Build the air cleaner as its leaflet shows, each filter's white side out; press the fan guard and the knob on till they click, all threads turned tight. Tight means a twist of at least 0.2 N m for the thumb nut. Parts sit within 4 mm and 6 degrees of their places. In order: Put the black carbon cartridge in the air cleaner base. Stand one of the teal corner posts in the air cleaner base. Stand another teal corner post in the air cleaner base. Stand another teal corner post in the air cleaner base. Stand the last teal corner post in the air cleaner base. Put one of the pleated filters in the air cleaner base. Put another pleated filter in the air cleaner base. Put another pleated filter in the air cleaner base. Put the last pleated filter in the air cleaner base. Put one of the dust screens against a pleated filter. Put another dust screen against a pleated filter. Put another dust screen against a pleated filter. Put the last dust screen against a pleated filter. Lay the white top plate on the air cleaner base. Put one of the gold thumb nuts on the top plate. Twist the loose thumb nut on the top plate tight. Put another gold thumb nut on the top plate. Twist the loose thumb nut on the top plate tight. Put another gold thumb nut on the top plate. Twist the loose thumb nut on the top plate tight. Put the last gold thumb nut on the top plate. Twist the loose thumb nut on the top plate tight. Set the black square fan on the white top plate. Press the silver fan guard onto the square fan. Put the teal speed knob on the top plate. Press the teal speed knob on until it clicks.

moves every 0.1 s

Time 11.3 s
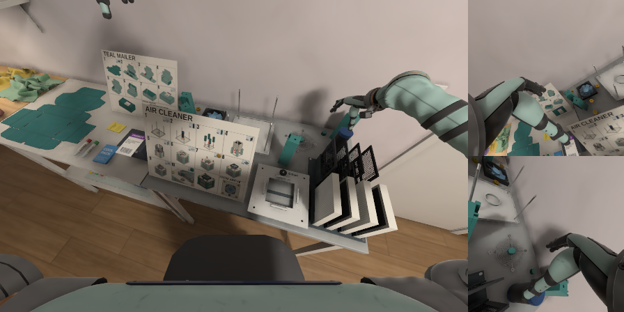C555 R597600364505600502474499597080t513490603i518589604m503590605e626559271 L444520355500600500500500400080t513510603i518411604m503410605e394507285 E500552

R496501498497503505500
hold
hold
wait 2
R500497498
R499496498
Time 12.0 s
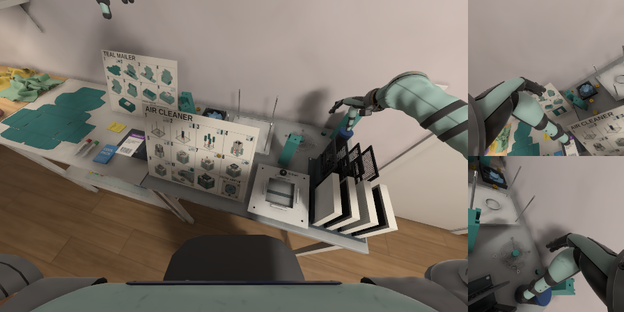C555 R596601363500600500476501597080t513490603i518589604m503590605e626559271 L444520355500600500500500400080t513510603i518411604m503410605e394507285 E500552

hold
hold
hold
R505502500t500505501i500495501m500495500
R512506502
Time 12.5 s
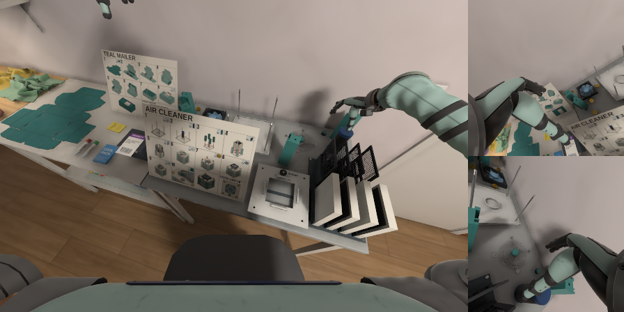C555 R598601363500600500476501597080t513492604i518586605m503587605e626559271 L444520355500600500500500400080t513510603i518411604m503410605e394507285 E500552

R523513504t500504501i500494501m500495500
R532520506501500500500t500503500i500499500m500499500
R536524507t500512501i500493501m500497500
R533524507t500502500i500499500
R523518505t500509501i500494501m500496500
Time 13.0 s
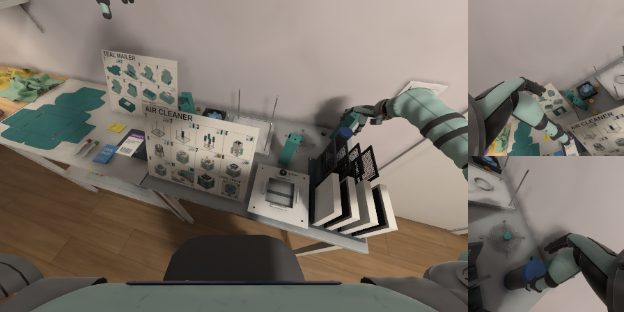C555 R614614367500600500476500597068t513500605i518580606m504582605e624565272 L444520355500600500500500400080t513510603i518411604m503410605e394507285 E500552

R512511502t500496499i500502499m500499500
R504504500
hold
R499498498500500500500
Rt500499500
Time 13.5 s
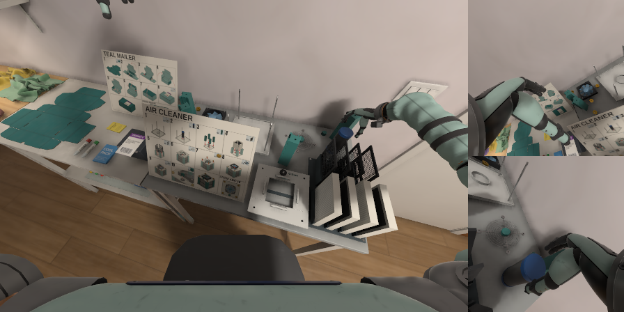C555 R617616368500600500476500597071t513497604i518581605m504581605e623567273 L444520355500600500500500400080t513510603i518411604m503410605e394507285 E500552

hold
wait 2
R499501500
R499506500
R499511500
R499514500
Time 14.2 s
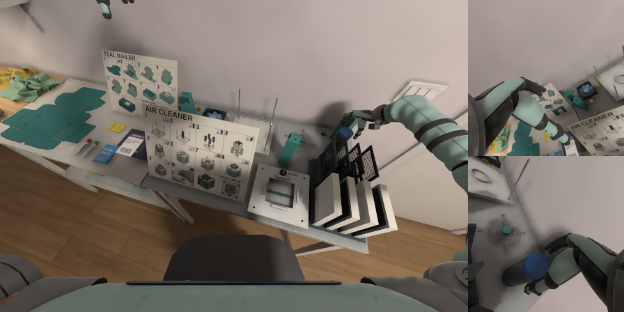C555 R617619368500600500476500597072t513497604i518581605m504581605e622569273 L444520355500600500500500400080t513510603i518411604m503410605e394507285 E500552

R499512499
R500507499
hold
R499499499
hold
hold
